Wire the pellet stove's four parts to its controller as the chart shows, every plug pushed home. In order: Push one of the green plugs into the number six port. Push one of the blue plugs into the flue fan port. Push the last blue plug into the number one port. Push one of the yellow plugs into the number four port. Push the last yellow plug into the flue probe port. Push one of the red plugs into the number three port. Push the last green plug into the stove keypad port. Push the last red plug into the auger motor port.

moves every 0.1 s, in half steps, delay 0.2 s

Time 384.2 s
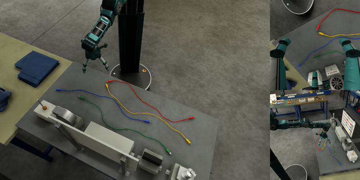C556 R446702431500600500516500401148t500416653i573542653m427542653e474624471

hold
R500502500
R500508500501496503500
R501518498502492505500
R503530497503488508500
R503542497502482510500
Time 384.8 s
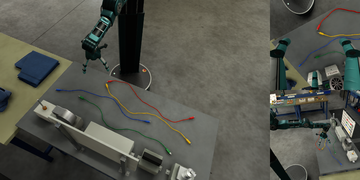C556 R446704431498600501519501402148t500416653i573542653m427542653e475626471

R503552497503476514500
R505558498506472518500e534568506
R508566501508468521500e542596513
R510570507510464522500e547602522
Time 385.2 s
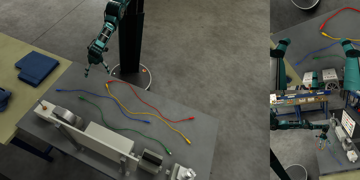C556 R446713431489599502534506406148t500416653i573542653m427542653e480636472

R513570510510460524500e550598526
R515570515511458526500e553602538
R517566522514458530500
R518558529515456530500
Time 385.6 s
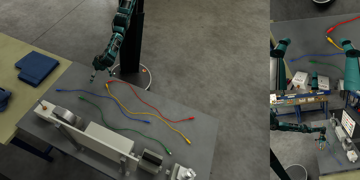C556 R448728433472596504555520419148t500416653i573542653m427542653e490656477

R519548536516456533500
R521538544516456533500
R522526546516458533500
R522516551518460534500
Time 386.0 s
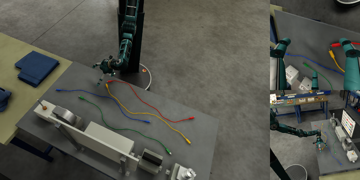C556 R451738440450587503570542443148t500416653i573542653m427542653e501676491

R521506552518462534500
R519496554518466534500
R517488553515470530500
R516482550514472528500
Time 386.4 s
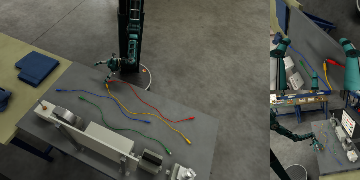C556 R455739450431573497570565469148t500416653i573542653m427542653e508690510

R515478547512476527500
R511478541511482524500
R509480534509486519500
R507482525507488514500
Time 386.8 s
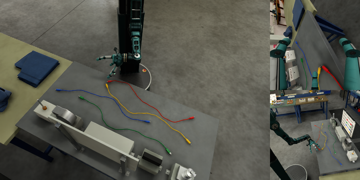C556 R458734460420559490560579487148t500416653i573542653m427542653e510696527

R506486518504492510500
R502494510503496508500
hold
R500500500500500500500
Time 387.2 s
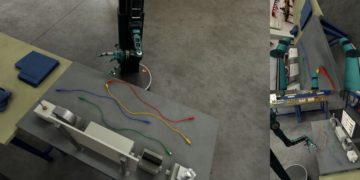C556 R459731464416553487554584494148t500416653i573542653m427542653e510698533

hold
hold
B501500499
B507500496
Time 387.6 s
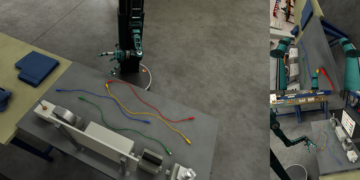C556 R459731464416553487554584494148t500416653i573542653m427542653e510698533

B518500490
B530500482
B541499475
R499504491 B551499470
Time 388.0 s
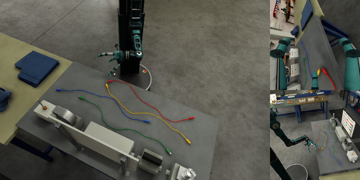C556 R457730460416553489554584492148t500416653i573542653m427542653e511698527

B559498466
B564498463
B568497460
B570497460
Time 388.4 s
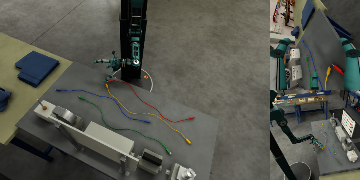C556 R449731441415553497553584487148t500416653i573542653m427542653e509698504

B571497460
B568498462
B564498464
B558498466
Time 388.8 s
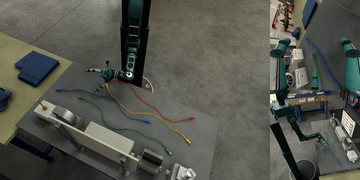C556 R438731420415553507551584482148t500416653i573542653m427542653e505698476

B551498470
B542499477
B531499483
B519499490
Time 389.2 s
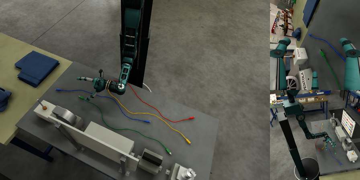C556 R428731405416553515549584477148t500416653i573542653m427542653e499698455

hold
hold
R502498505
hold
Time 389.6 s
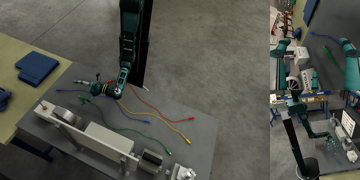C556 R426731401417553516549584476148t500416653i573542653m427542653e498698450

hold
hold
hold
hold
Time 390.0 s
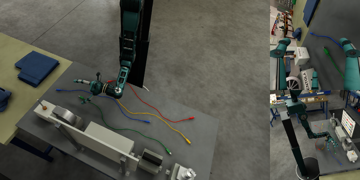C556 R426731402417553516549584476148t500416653i573542653m427542653e498698450

R501498503
hold
B500500500
R499506493504500500500t500506500i495497500m505497500
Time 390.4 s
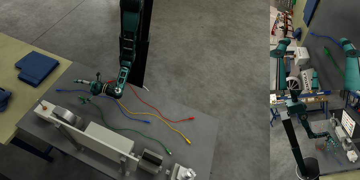C556 R426731402417553516549584476148t500416653i573542653m427542653e498698450

R496516483510500498500t500512500i490494500m510494500
R493522475515500495500t500511500i490494500m510494500
R492524473517500496500t500509500i491495500m509495500
R494518478512500497500t500506500i491495500m509495500
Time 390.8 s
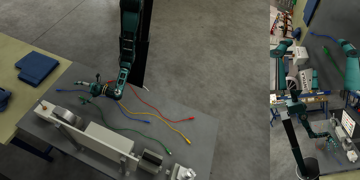C556 R425734399417553519550585481131t500426653i564537653m436537653e497697445

Rt500505500i491495500m509495500
Rt500505500i491495500m509495500
R501498503500500500500t500507500i491495500m509495500
Rt500508500i490494500m510494500
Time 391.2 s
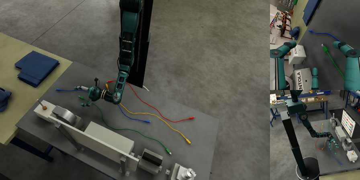C556 R424736396418553522551585486111t500433653i554531653m446531653e495695440

R500500500t500508500i490494500m510494500
R501510498t500508500i490494500m510494500e500508500
R501524498t500508500i490494500m510494500e500522500
R500536500t500508500i490494500m510494500e500538500
